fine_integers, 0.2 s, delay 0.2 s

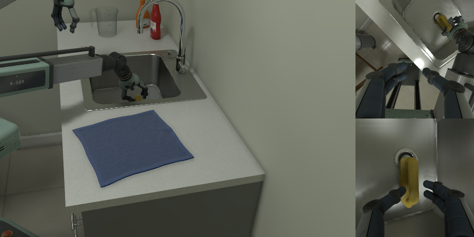R 756 -314 849, 46 -8 -88, 67 -62 41, 35, tips 0 -27 145, 12 25 147, -12 26 147. L 590 -99 1176, 0 0 -100, 0 -100 0, 31, tips 0 24 146, 12 -24 147, -12 -24 147. Camera -466 -1162 1717, 74 39 -55, 49 -87 5
75613,-31418,84875,25403,11973,5775,3506,0,-2655,14514,1152,2529,14670,-1152,2594,14678,59044,-9903,117553,-31402,3,-19,3096,0,2449,14577,1151,-2356,14653,-1151,-2356,14653

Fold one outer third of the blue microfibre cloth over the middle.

73090,-33013,94072,26012,12510,4677,3509,0,-2697,14497,1152,2586,14668,-1152,2649,14677,59047,-9909,117552,-31407,3,-26,3151,0,2481,14585,1151,-2380,14671,-1152,-2380,14671
